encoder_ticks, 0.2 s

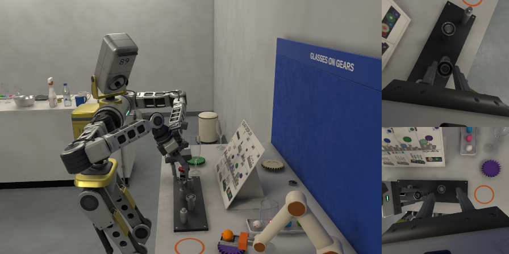R joints 104 97 -87 133 -91 76 22, 368 -338 236, 48 13 -87, 27 -96 0, 52. L joints 94 -3 -106 95 -103 47 30, 357 -190 100, 13 -48 -87, -97 -26 0, 38. Torso joints 413. Base. Camera 383 -1530 769, 1 95 -31, 100 -2 -2
3234,3149,1063,3564,1018,2913,2301,52,3115,2014,844,3132,879,2579,2391,38,413,0,0,2048

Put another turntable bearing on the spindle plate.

3234,3149,1063,3564,1018,2913,2302,52,3104,1982,848,3087,888,2580,2375,1,413,0,0,2048
